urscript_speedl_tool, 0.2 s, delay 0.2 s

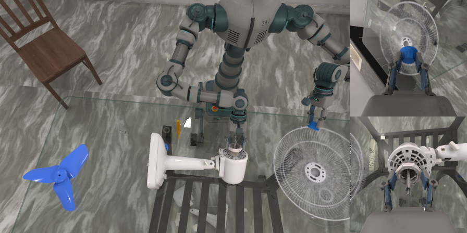R 248 1039 355, -1 75 -66, -99 6 9, 58. L 566 925 420, 3 82 -57, -43 53 73, 33. Base. Camera 1204, -2 90 44, 100 2 0

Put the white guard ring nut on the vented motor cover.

speedl(in_tool([0.002, 0.000, 0.006, 0.00, 0.00, 0.00]), a=5) # right
rq_move(126) # right
speedl(in_tool([0.000, 0.000, 0.000, 0.00, 0.00, 0.00]), a=5) # left
rq_move(194) # left
set_base([0.000, 0.000, 0.00])
